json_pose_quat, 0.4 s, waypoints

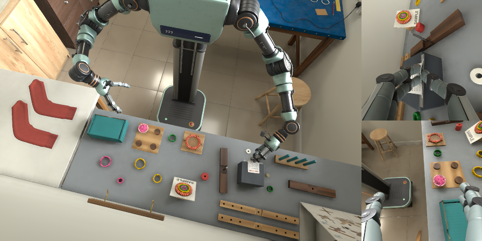R 392 -261 182, 1 67 -74, 100 -1 0, 126, tips 0 -75 146, 12 74 147, -12 74 146. L 530 467 78, 69 -55 -47, -57 -1 -82, 0, tips 0 5 146, 12 -8 146, -12 -7 147. Base. Camera 837 104 1131, -38 -5 -92, -20 98 3
{"right": {"position": [0.392, -0.261, 0.182], "rotation": [0.253, -0.664, -0.656, -0.255], "gripper": 0.126, "thumb": [0.000, -0.075, 0.146], "index": [0.012, 0.074, 0.147], "middle": [-0.012, 0.074, 0.146]}, "left": {"position": [0.530, 0.467, 0.078], "rotation": [0.131, -0.511, 0.690, -0.496], "gripper": 0.000, "thumb": [0.000, 0.005, 0.146], "index": [0.012, -0.008, 0.146], "middle": [-0.012, -0.007, 0.147]}, "base": [0.000, 0.000, 0.000]}

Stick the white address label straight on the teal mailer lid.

{"right": {"middle": [-0.012, 0.075, 0.146]}, "left": {"position": [0.523, 0.465, 0.097], "rotation": [0.132, -0.512, 0.689, -0.496], "thumb": [0.000, -0.001, 0.143], "index": [0.012, -0.003, 0.144], "middle": [-0.012, -0.001, 0.145]}}
